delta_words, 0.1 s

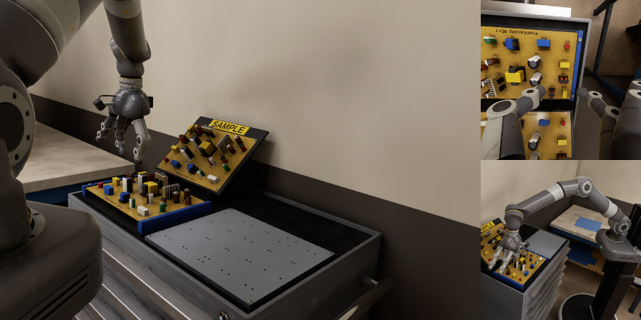R -291 266 1019, -4 100 5, -71 -6 70, 59, tips 0 -42 176, 30 123 158, 0 41 179, -30 125 157. Base. Camera 378, 1 26 97, 100 -5 0

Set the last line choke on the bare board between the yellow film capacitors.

R right 17 up 31 near 29 tipnear 2 tipright 1 open 49t500472500i500502499m500527500r500499500 B500500500
